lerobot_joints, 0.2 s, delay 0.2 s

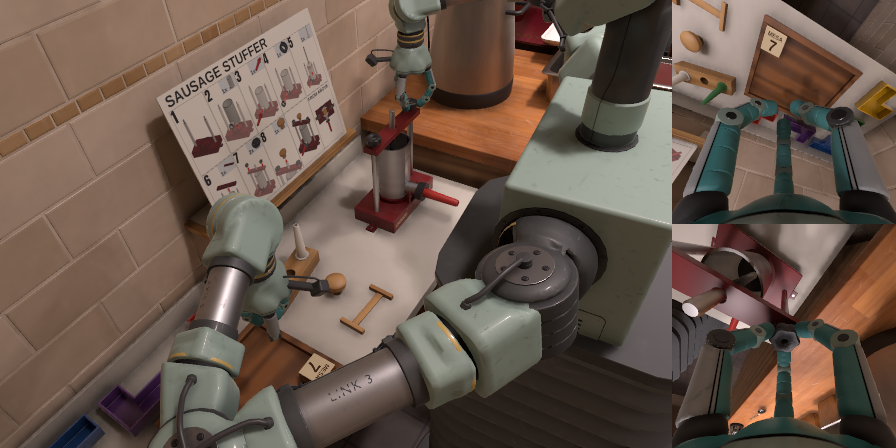R joints 119 62 -126 93 131 -95 147, 483 -432 262, 0 0 -100, -4 -100 0, 27, tips 0 -21 145, 19 11 146, -19 11 146. L joints 80 60 -71 129 125 -115 67, 409 257 257, 13 -8 -99, -77 62 -15, 17, tips 0 17 146, 14 -9 146, -14 -8 146. Torso joints 491. Base. Camera 1 602 921, 43 -60 -68, -85 -51 -10
{"right_j1.pos": 118.7, "right_j2.pos": 61.9, "right_j3.pos": -125.6, "right_j4.pos": 93.3, "right_j5.pos": 131.4, "right_j6.pos": -95.1, "right_j7.pos": 147.3, "right_grip.pos": 19, "right_thumb_x.pos": 0.0, "right_thumb_y.pos": -20.9, "right_thumb_z.pos": 145.4, "right_index_x.pos": 19.2, "right_index_y.pos": 10.5, "right_index_z.pos": 145.6, "right_middle_x.pos": -18.7, "right_middle_y.pos": 10.8, "right_middle_z.pos": 145.5, "left_j1.pos": 79.6, "left_j2.pos": 59.8, "left_j3.pos": -71.0, "left_j4.pos": 129.0, "left_j5.pos": 125.3, "left_j6.pos": -115.5, "left_j7.pos": 67.5, "left_grip.pos": 12, "left_thumb_x.pos": 0.0, "left_thumb_y.pos": 16.6, "left_thumb_z.pos": 146.5, "left_index_x.pos": 14.1, "left_index_y.pos": -8.5, "left_index_z.pos": 146.2, "left_middle_x.pos": -14.0, "left_middle_y.pos": -8.5, "left_middle_z.pos": 146.4, "t1.pos": 490.8, "forward.pos": 0.0, "left.pos": 0.0, "turn_left.pos": 0.0}

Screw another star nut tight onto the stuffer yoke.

{"right_j1.pos": 120.1, "right_j2.pos": 61.4, "right_j3.pos": -127.5, "right_j4.pos": 93.2, "right_j5.pos": 131.8, "right_j6.pos": -94.1, "right_j7.pos": 158.2, "right_grip.pos": 8, "right_thumb_x.pos": 0.0, "right_thumb_y.pos": -4.2, "right_thumb_z.pos": 137.0, "right_index_x.pos": -4.7, "right_index_y.pos": -3.0, "right_index_z.pos": 131.1, "right_middle_x.pos": 4.8, "right_middle_y.pos": -1.7, "right_middle_z.pos": 132.1, "left_j1.pos": 79.6, "left_j2.pos": 59.9, "left_j3.pos": -71.0, "left_j4.pos": 129.0, "left_j5.pos": 125.3, "left_j6.pos": -115.5, "left_j7.pos": 67.5, "left_grip.pos": 12, "left_thumb_x.pos": 0.0, "left_thumb_y.pos": 15.8, "left_thumb_z.pos": 146.5, "left_index_x.pos": 13.8, "left_index_y.pos": -8.2, "left_index_z.pos": 146.5, "left_middle_x.pos": -13.7, "left_middle_y.pos": -8.1, "left_middle_z.pos": 146.7, "t1.pos": 491.0, "forward.pos": 0.1, "left.pos": -0.1, "turn_left.pos": 0.0}
